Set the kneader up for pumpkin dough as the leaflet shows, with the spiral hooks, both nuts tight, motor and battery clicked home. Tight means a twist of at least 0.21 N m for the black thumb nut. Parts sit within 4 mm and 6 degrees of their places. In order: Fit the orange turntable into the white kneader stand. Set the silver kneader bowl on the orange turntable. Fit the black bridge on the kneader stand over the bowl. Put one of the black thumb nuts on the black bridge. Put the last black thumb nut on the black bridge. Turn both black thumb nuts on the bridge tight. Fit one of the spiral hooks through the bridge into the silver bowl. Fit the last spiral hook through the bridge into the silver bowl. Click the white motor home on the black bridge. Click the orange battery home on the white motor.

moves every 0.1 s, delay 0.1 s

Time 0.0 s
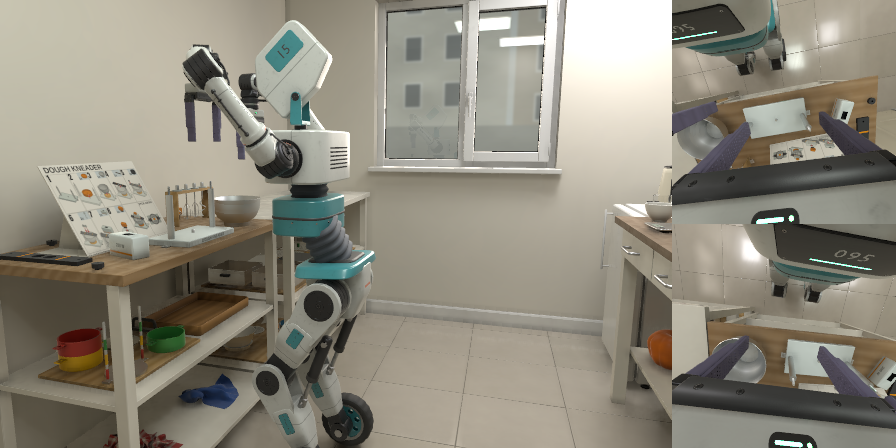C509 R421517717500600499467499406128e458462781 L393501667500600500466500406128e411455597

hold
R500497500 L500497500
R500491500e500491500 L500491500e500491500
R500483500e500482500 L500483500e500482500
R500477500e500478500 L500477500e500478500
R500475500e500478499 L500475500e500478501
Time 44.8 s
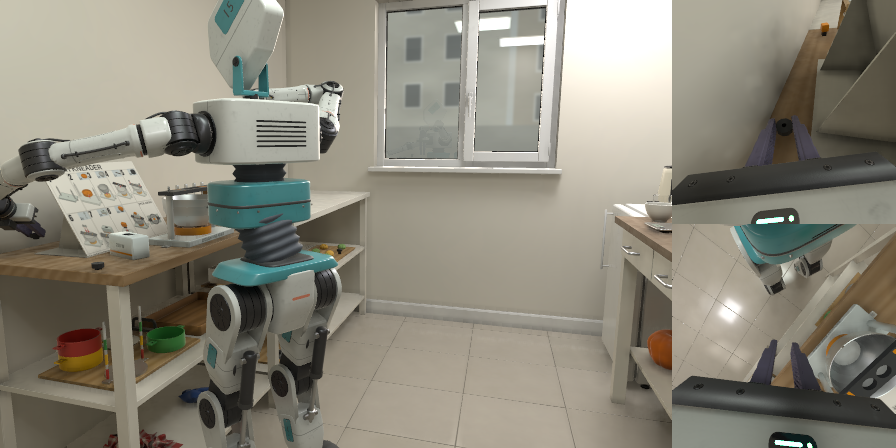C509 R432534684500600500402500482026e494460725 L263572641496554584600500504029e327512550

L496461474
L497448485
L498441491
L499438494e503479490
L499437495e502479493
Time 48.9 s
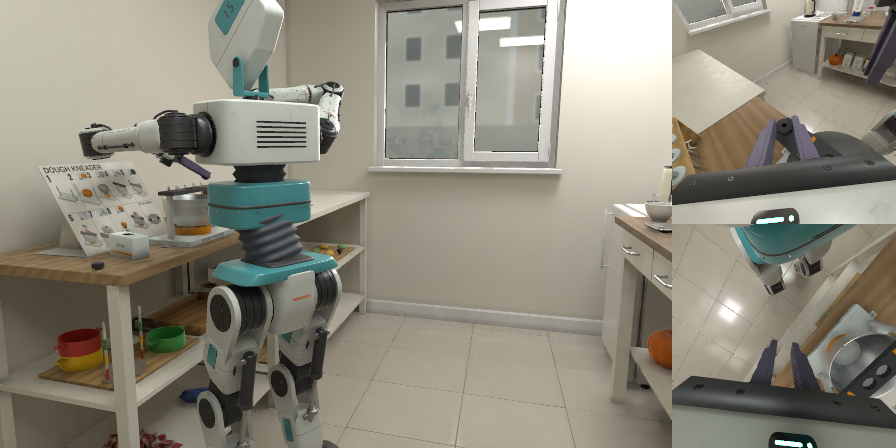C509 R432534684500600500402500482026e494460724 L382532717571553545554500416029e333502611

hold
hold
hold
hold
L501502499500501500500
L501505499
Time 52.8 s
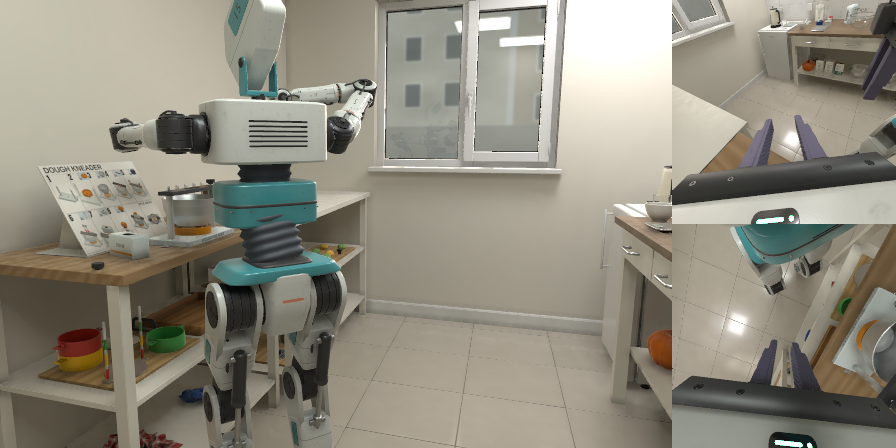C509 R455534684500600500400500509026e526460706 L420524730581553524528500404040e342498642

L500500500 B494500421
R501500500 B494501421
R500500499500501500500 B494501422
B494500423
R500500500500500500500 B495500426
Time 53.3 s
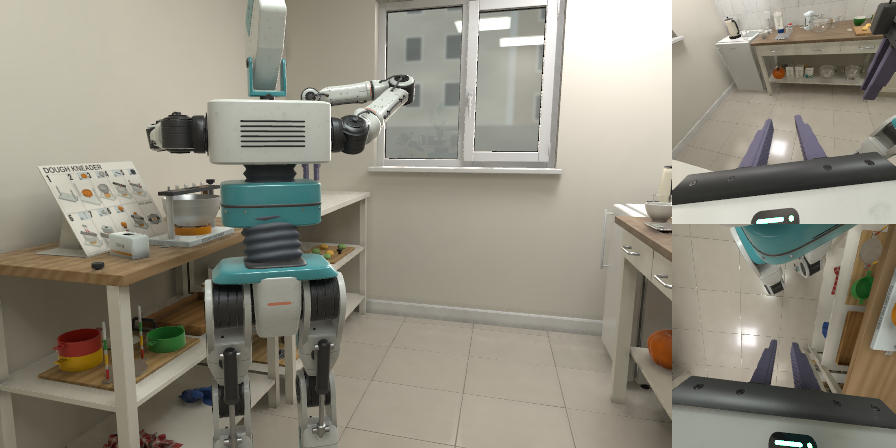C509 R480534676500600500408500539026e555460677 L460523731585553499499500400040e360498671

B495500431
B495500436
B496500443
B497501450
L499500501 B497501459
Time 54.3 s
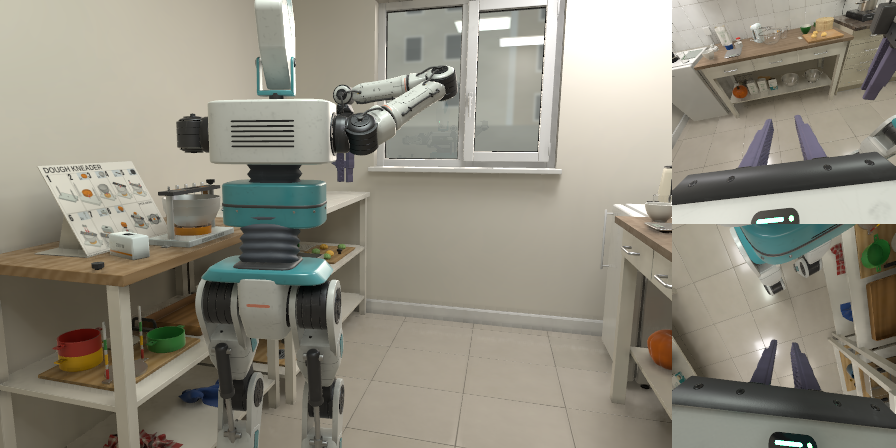C509 R506534658500600500428500569026e576460632 L506523716579553469463500407040e391497696

B520500498
B530500496
B540499494
B548499493
B555500493
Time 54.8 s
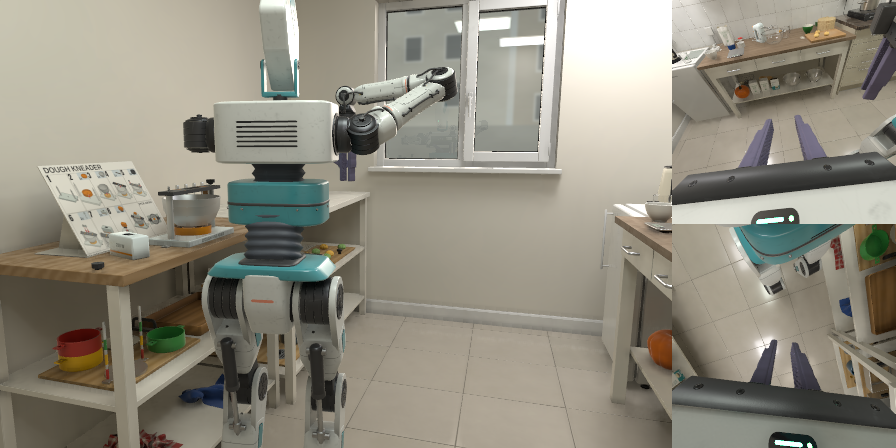C509 R509534670500600500429500570026e578460643 L509523728578553468462500407040e394498709

B561500492
B564500491
B566499491
B566499491
B564499491
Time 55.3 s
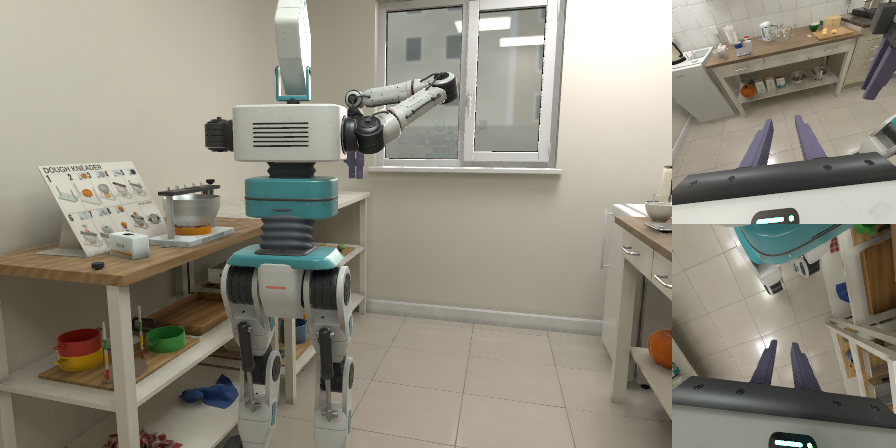C509 R517534701500600500431500572026e586460672 L520523759577553466459500409040e404497744

B560500492
B555500493
B549500493
B541500494
B531500496
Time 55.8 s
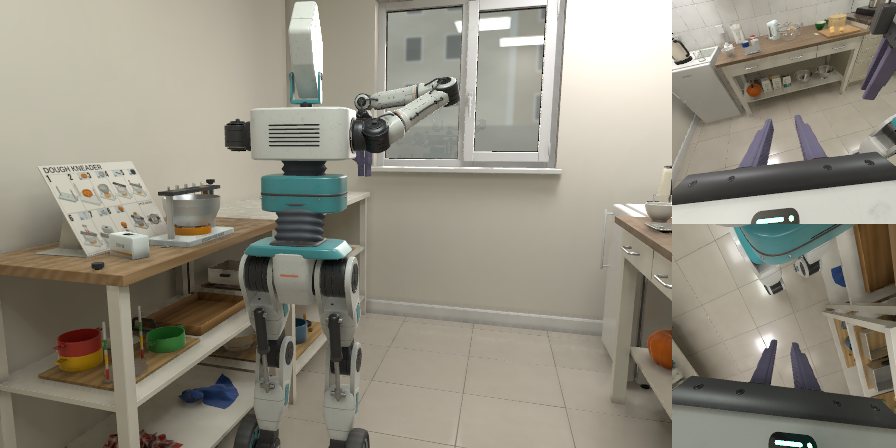C509 R526534731500600500433500574026e594460700 L530524789576553463456500410040e414497777

B521500497
B511500498
B503500501
B499500506
B499500512
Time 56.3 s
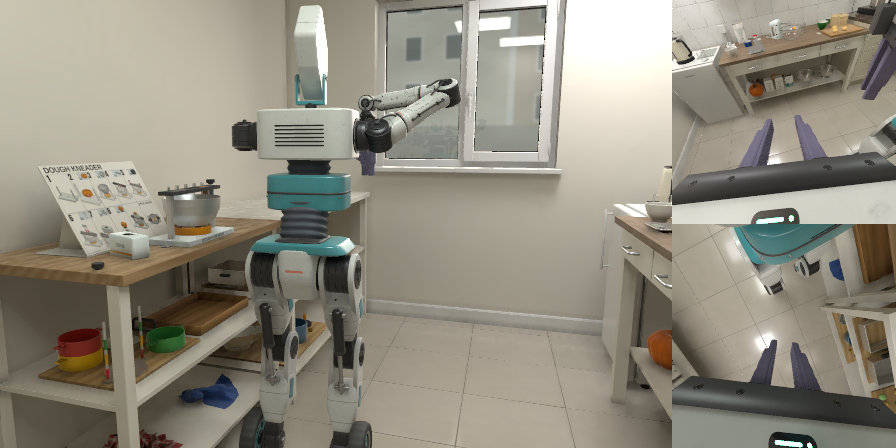C509 R529534741500600500434500575026e596460709 L534524798576553462455500411040e418498787

B500500517
B500500523
R500500500500499500500 B500500528
L499500500 B500500534
B500500539
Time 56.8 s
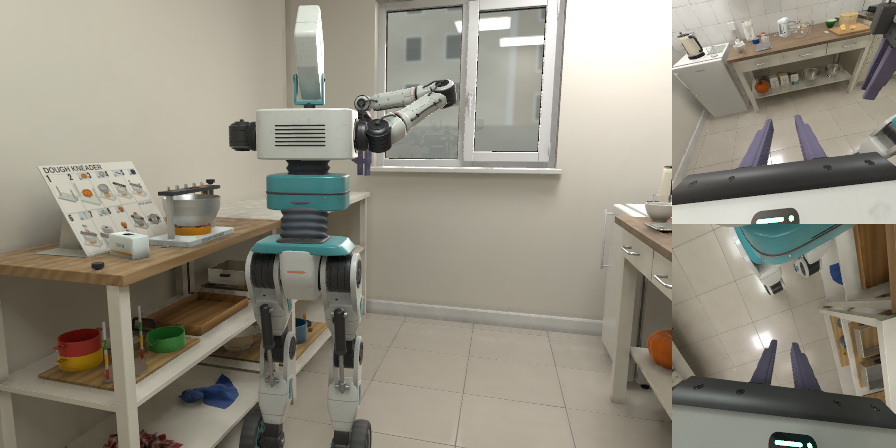C509 R525534744500600500428500570026e594460717 L525523802578553468462500407040e410498782

B500500544
R499500501 B500500548
B500500553
B500500557
L499500500 B500500562
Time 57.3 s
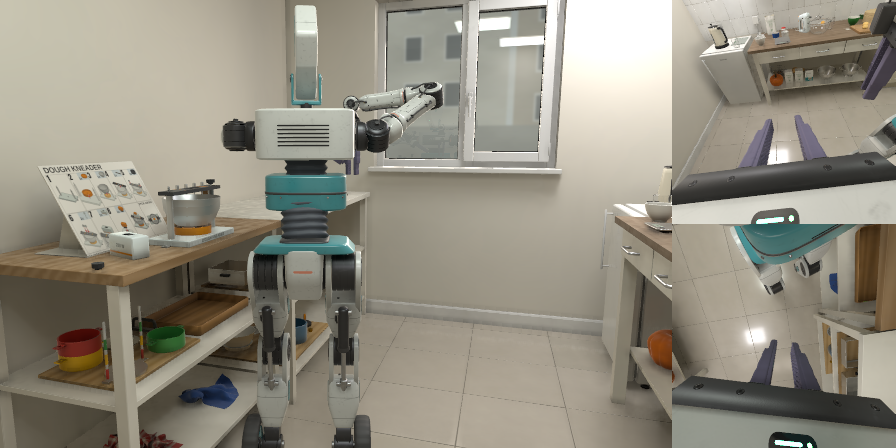C509 R513534752500600500417500556026e586460738 L503524809583553482479500402040e393498770

B500500566
B499500569
B499500572
B500500575
B500499577
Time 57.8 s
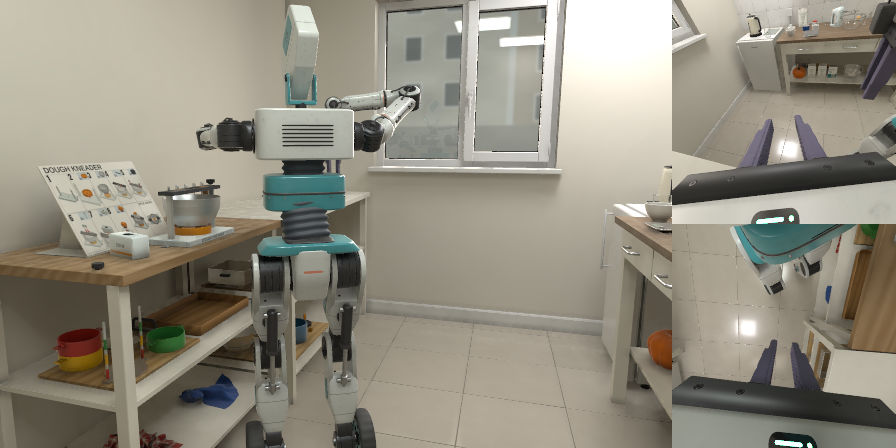C509 R494534760500600500406500533026e568460764 L470524813585553504504500400040e374498747

B499500579
B499500581
B500500583
L499500500500499500500 B500500584
B499500585
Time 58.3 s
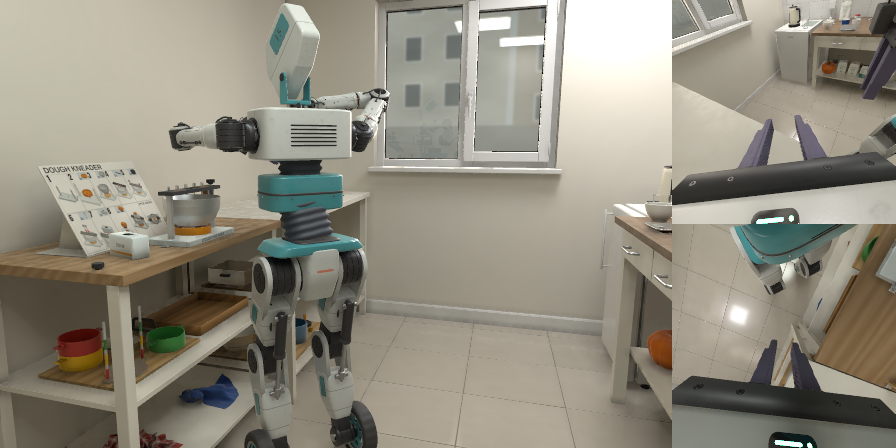C509 R469534762500600500400500503026e539460789 L431523805580553529534500406040e359498713

B499500585
B500500585
B500500585
B499500584
B499500582
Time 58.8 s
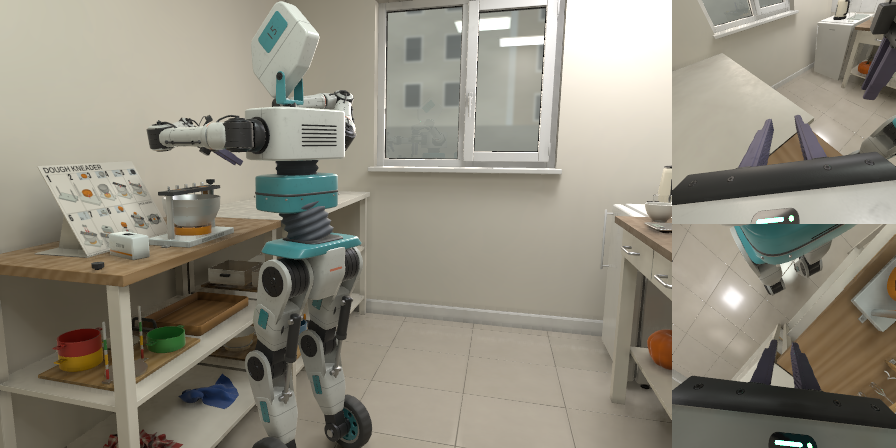C509 R444534757500600500404500471026e501460805 L393524785565553554563500423040e354498674

B500500580
B500500579
B500500577
B499500574
B499500570
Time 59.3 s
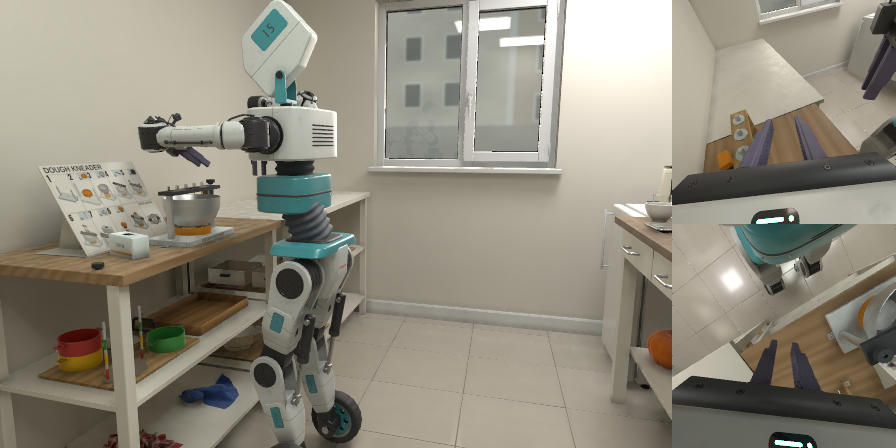C509 R422534744500600500418500443026e462460807 L366524756546553571584500446040e362498638

B500500567
L500500501 B500500564
L500500501 B500500560
B499500556
B499500551
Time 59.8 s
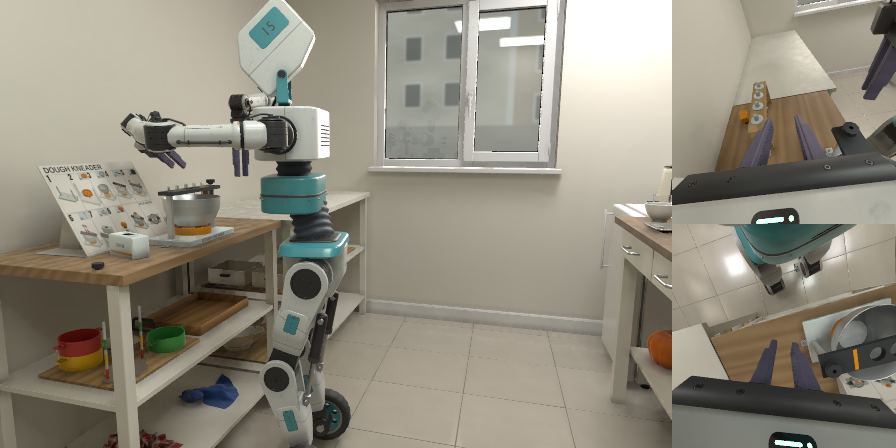C509 R408534729500600500435500424026e431460800 L350524726527553580595500468040e377498612

B500500546
B500500541
B500500537
L501500501500501500500 B500500532
R501500501 B500500526
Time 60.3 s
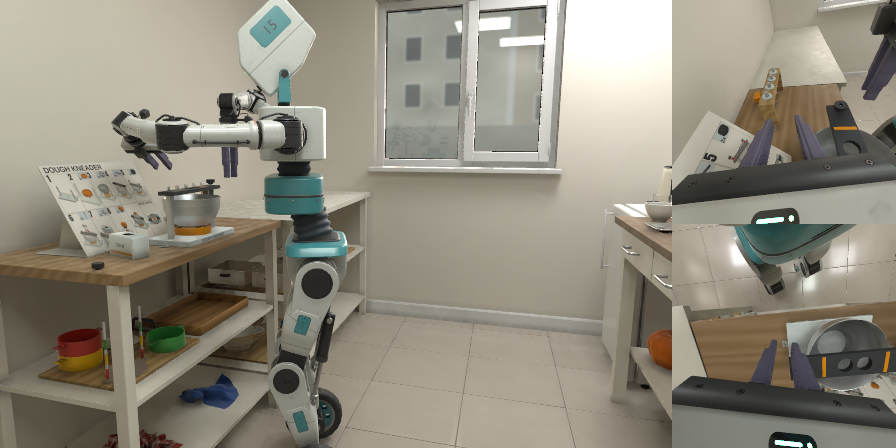C509 R401534717500600500449500414026e412460791 L345523705512553584599500485040e390498596

B500500520
B500500514
L500500501 B500500509
hold
hold
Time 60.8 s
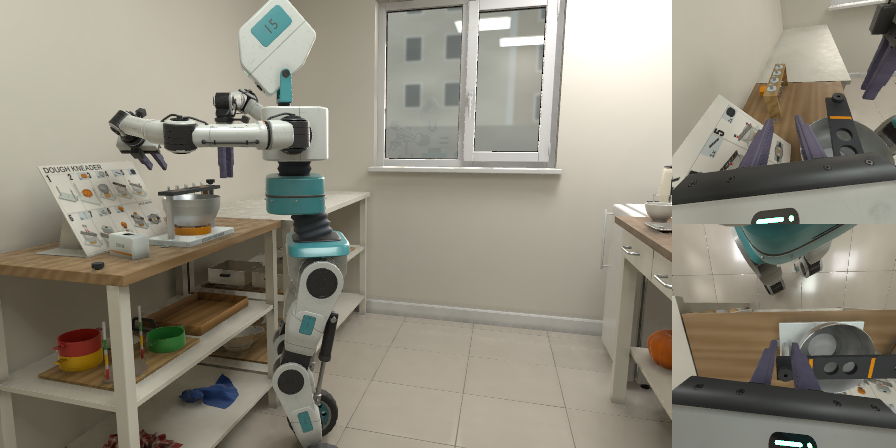C509 R399534712500600500455500411026e404460787 L344523696507553585600500491040e396498591

hold
R494493502500498500518 L500504491497497496504
R486486504500495500500 L499509479494494492500
R475482507500491500500 L499515463490489486500
R467481509500489500500 L498521450486485481500
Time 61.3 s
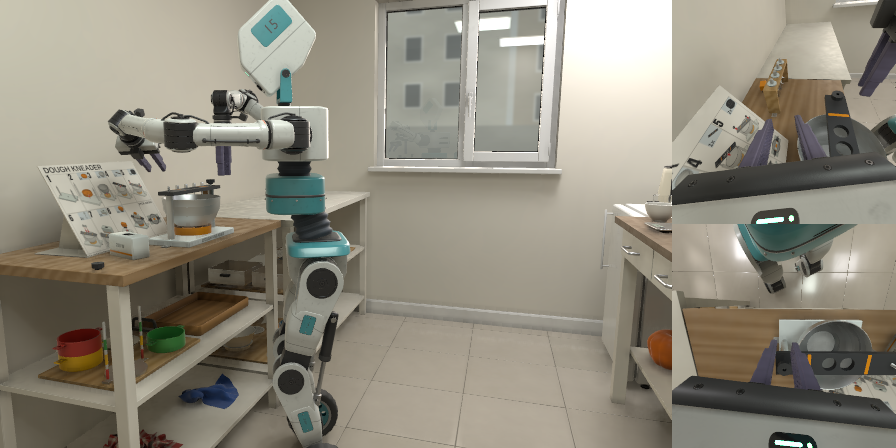C509 R396531713500600500458500409026e405461788 L344525692507556582600494496040e397497589

R470484509500490500500 L498524442484482479500
R478490507500493500500 L498525439483479479500
R488495503500496500500 L499526438482477480500
Re501496499 L499525438482477481500e512485486
R500500500 L498525438483476483500e511486487
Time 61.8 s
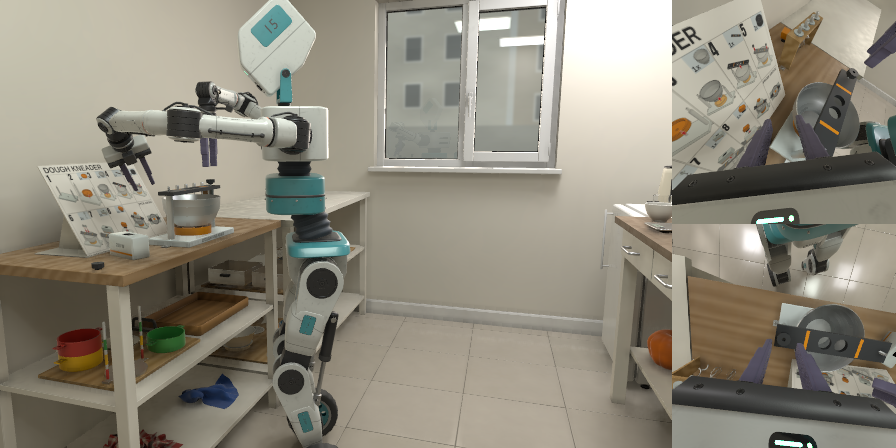C509 R383524717501600499473499404044e404463789 L343538661505576565585463537044e404490578

L498525438483474484500e511489488
L498525438483473486500e509491490
L498524438483472487500e508492492
L498524437483471489500e508494492
L498524437483471491500e507495493
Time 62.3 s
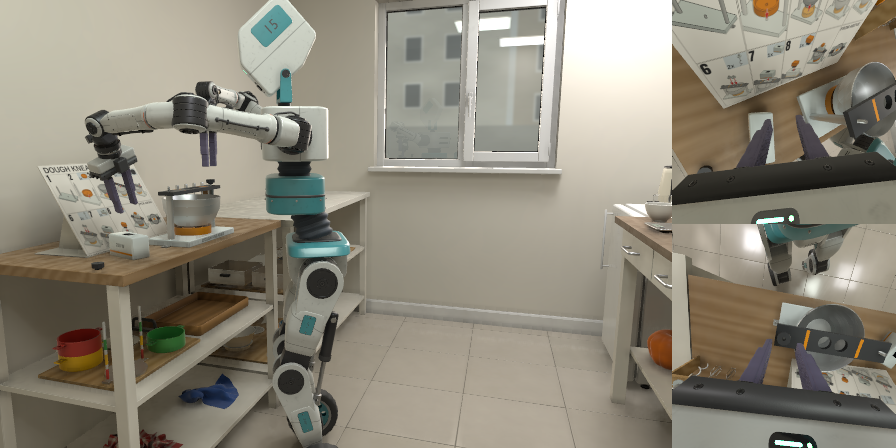C509 R383524717500600500473500404044e405462789 L342552627503592540543463582044e409485572

L498523437483471493500e506494495
L499523438484470494500
L498522440485471496500
L498520445486473498500
L499515458489479499500
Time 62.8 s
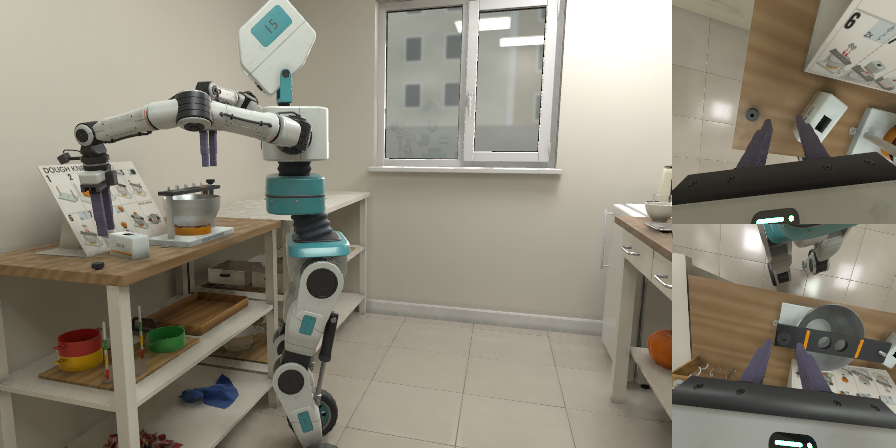C509 R383524717500600500473500404044e405462789 L341564592501599512486488598044e412483568

L499509473492487500500
L499505487495494501500
hold
L500500500500500500500
L500499500
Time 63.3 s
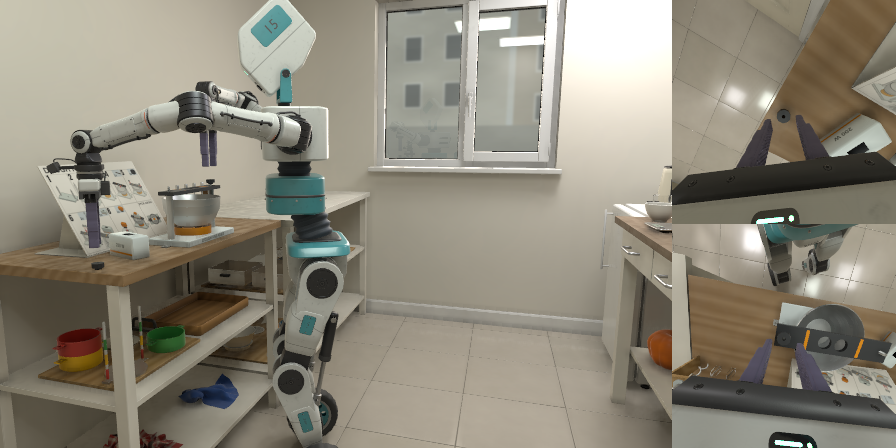C509 R383524717500600500473500404044e405462789 L340569579500600500464500593044e412484568

hold
L500501500
L501510500500499500500
L501519500500498500500
L501525500
